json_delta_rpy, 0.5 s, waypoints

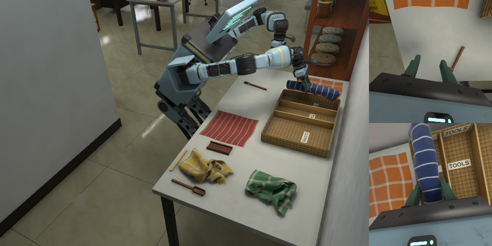R 692 32 932, 47 0 -88, 0 -100 0, 46. L 455 272 963, 0 0 -100, -25 -97 0, 50. Base. Camera 818 -1566 1825, -41 69 -60, 88 47 -7

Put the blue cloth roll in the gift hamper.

{"right": {"position": {"x": -4.6, "y": -21.3, "z": -23.0}, "rotation": {"roll": 0.0, "pitch": -0.4, "yaw": 0.0}, "grip": 0.33}, "left": {"position": {"x": 0.0, "y": -0.2, "z": 0.0}}, "base": {"forward": 0.1, "left": -0.1, "turn_left": 0.0}}
